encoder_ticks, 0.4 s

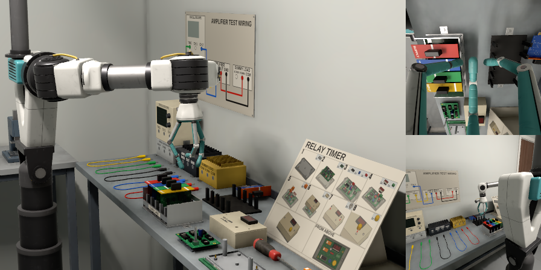R joints 96 46 -100 106 -90 87 -87, 467 -160 140, 0 -8 -100, 84 -54 5, 49, tips 0 -31 200, 27 15 200, 27 -16 165. Torso joints 421. Base. Camera -434 -2036 676, 44 87 -21, 89 -45 0
3146,2567,910,3253,1020,3041,1055,49,0,-31,200,27,15,200,27,-16,165,421,0,0,2048

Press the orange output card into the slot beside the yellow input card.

3066,2619,968,2986,1128,2882,741,50,0,-31,200,27,15,200,27,-16,165,420,0,0,2048
